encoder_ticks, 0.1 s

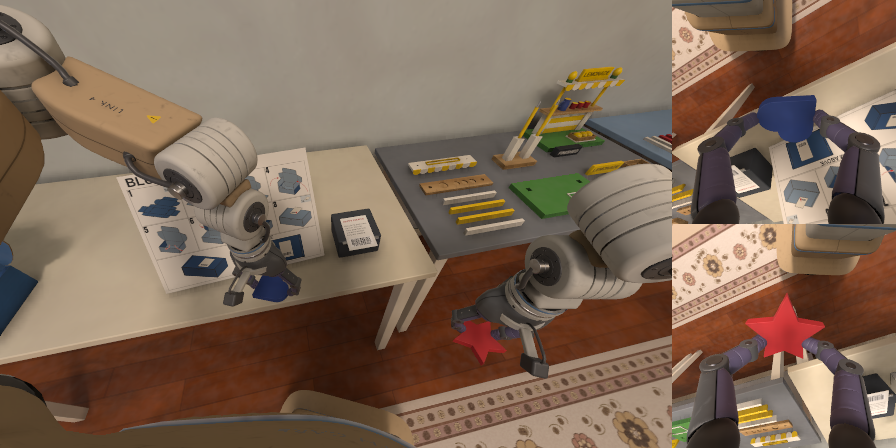R joints 112 25 -115 130 -67 0 102, 314 -197 921, 7 0 -100, 0 100 0, 39, tips 0 -28 146, 0 28 146. L joints 109 26 -112 130 -70 0 102, 313 194 921, 7 0 -100, 0 100 0, 61, tips 0 41 146, 0 -37 146. Torso joints 503. Base. Camera 106 15 1377, 65 15 -74, 22 -98 0
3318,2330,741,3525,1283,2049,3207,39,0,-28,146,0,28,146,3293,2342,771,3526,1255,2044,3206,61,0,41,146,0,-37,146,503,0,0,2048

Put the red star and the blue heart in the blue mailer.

3319,2329,742,3527,1283,2049,3209,24,0,-19,144,0,16,143,3294,2343,771,3528,1254,2044,3207,46,0,22,143,0,-9,139,503,-1,17,2054
